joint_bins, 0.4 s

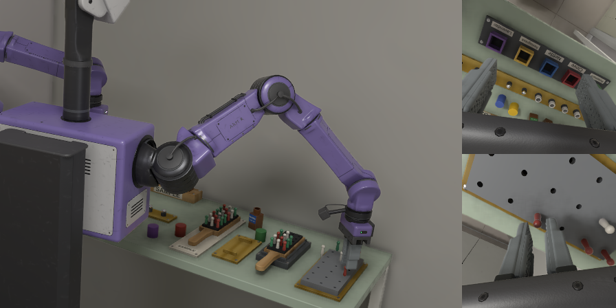R joints 137 30 -50 89 38 -53 1, 338 -648 62, 0 0 -100, 86 52 0, 19. L joints 144 44 61 130 99 92 -127, 338 120 232, 0 0 -100, -13 99 0, 94. Torso joints 768. Base. Camera -1308 -760 847, 92 26 -31, 30 -95 10

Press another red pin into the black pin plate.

126 130 129 127 128 129 128 51 128 128 128 128 128 128 128 255 128 128 128 128
